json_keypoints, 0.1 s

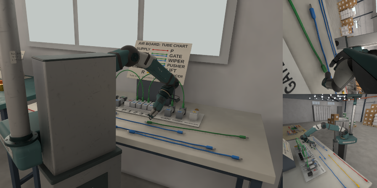R 39 -494 29, 44 25 -86, -50 87 0, 10, tips 18 29 106, 18 64 108, 7 44 74. Base. Camera -711 320 502, 68 -67 -29, -69 -72 4
{"arm": {"points": [-13.1, -524.7, 132.4, 46.8, -507.0, 28.8, 32.0, -481.3, 28.9], "thumb": [17.6, 29.4, 106.4], "index": [17.6, 64.0, 107.6], "middle": [6.7, 43.9, 73.6]}, "base": [0.0, 0.0, 0.000]}

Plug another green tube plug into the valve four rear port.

{"arm": {"points": [-14.1, -514.3, 117.5, 45.6, -497.8, 13.7, 31.2, -472.3, 13.6], "thumb": [17.3, 29.4, 106.8], "index": [17.4, 63.8, 107.5], "middle": [6.6, 43.1, 73.3]}}
